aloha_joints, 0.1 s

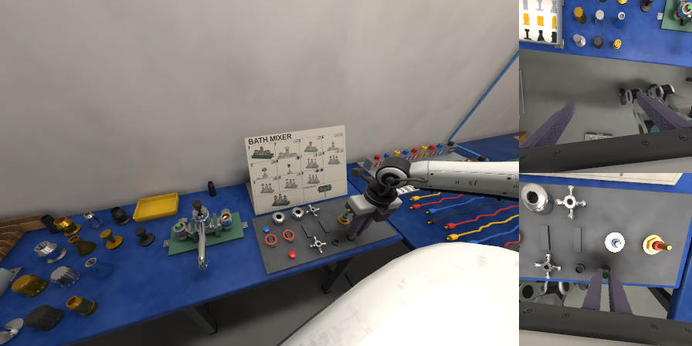R joints 71 104 -97 122 -100 66 -141, 258 -473 51, 0 0 -100, -33 -94 0, 13. L joints 111 80 -80 122 -70 113 -134, 320 360 311, 0 0 -100, 0 -100 0, 128. Torso joints 373. Base. Head -30 40. Camera 144 -42 572, 66 -38 -64, -50 -87 0
[1.932, 1.400, -1.402, 2.126, -1.222, 1.974, -2.336, 1.00, 1.237, 1.822, -1.688, 2.132, -1.743, 1.156, -2.464, 0.10, 0.373, 0.000, 0.000, 0.000, -0.521, 0.699]

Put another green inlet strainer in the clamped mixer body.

[1.931, 1.399, -1.403, 2.125, -1.222, 1.974, -2.337, 1.00, 1.256, 1.830, -1.629, 2.159, -1.710, 1.225, -2.454, 0.09, 0.373, 0.000, 0.000, 0.000, -0.519, 0.699]
